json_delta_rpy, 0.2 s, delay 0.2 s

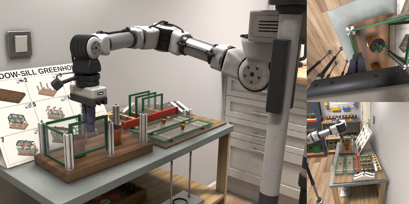R 549 393 137, 0 -1 -100, 100 -4 0, 3. Base. Camera -202 957 446, 65 -72 -25, -74 -67 1

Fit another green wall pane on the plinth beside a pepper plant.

{"arm": {"position": {"x": 0.1, "y": 0.1, "z": -6.2}, "grip": 0.00}}
